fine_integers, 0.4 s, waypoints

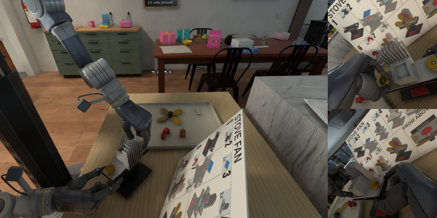R 539 -62 84, 15 97 -18, 99 -15 -1, 29, tips 14 18 124, 14 78 125, 6 45 63, -10 43 56, -22 41 51. L 557 54 113, -1 -1 -100, -100 -6 1, 10, tips 14 -30 124, 19 -66 125, 7 -44 69, -10 -40 61, -22 -40 55. Base. Camera 801 -249 497, -37 74 -56, 90 45 -1
53880,-6197,8432,-14649,-12475,-12189,2865,1376,1770,12427,1410,7796,12515,649,4474,6276,-994,4297,5570,-2169,4133,5123,55670,5423,11298,22794,-21425,14,956,1382,-3044,12373,1887,-6635,12485,681,-4365,6922,-995,-3982,6142,-2176,-3986,5515,0,0,0

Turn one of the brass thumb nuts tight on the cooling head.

53865,-6283,8397,-14636,-12496,-12179,1316,1526,5182,11423,1939,4204,11404,651,4477,6267,-1007,4327,5544,-2106,4060,5140,55809,5491,11304,29880,-9634,-11,825,1404,-3138,12323,1829,-6518,12458,681,-4366,6886,-1001,-3984,6145,-2143,-3986,5525,4,-1,0
